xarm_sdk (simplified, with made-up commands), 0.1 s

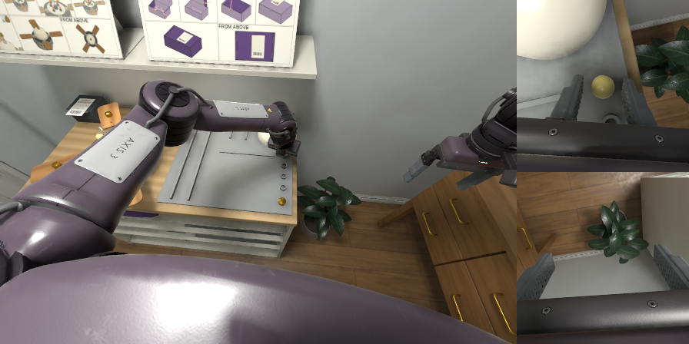R 434 -359 1091, 0 0 -100, 0 100 0, 110. L 642 -5 862, 40 -9 -91, -23 -97 0, 42. Base. Head 10 57. Camera 126 10 1498, 53 10 -84, 18 -98 0
right.set_servo_cartesian([434.0, -358.9, 1091.4, -180.0, -0.1, -180.0])
right.set_gripper_position(850)
left.set_servo_cartesian([642.1, -5.0, 862.1, 179.8, -24.0, -12.9])
left.set_gripper_position(326)
base.move(0.0, 0.0, 0.0)
head.move(10.3, 57.0)

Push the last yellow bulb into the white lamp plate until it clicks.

right.set_servo_cartesian([433.9, -358.9, 1091.5, -179.9, -0.1, -180.0])
left.set_servo_cartesian([642.1, -4.9, 862.2, 179.9, -24.0, -13.3])
left.set_gripper_position(34)
